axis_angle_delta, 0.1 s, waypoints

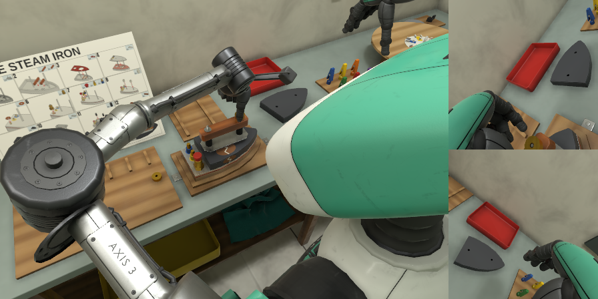R 381 -416 303, 0 0 -100, 98 -20 0, 96, tips 15 -12 123, 21 106 124, 4 106 125, -13 107 122, -28 104 102. L 500 -140 164, 4 -4 -100, -76 65 -6, 22, tips 15 -22 125, 15 -72 126, 6 -44 74, -10 -40 66, -22 -40 59. Base. Camera 73 240 655, 53 -40 -75, -63 -78 -2

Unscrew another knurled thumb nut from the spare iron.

right position: 0.1 0.1 0.1
left position: 0.0 0.1 -1.4; rotation: 0.33 -0.51 0.79 0.6; gripper: 2.1; thumb: 0.0 0.0 0.0; index: 0.0 0.0 0.0; middle: 0.0 0.0 0.0; ring: 0.0 0.0 0.0; little: 0.0 0.0 0.0
base: 0.0 0.0 -0.1
